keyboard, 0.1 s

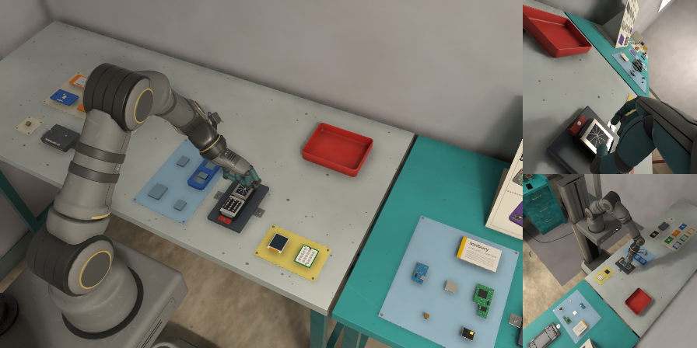R -107 915 731, 1 100 -1, 87 -2 -49, 22, tips 13 16 91, 14 63 92, 5 37 59. Base. Camera 962, -5 77 64, 100 7 0

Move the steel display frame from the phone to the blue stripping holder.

> f5 z9
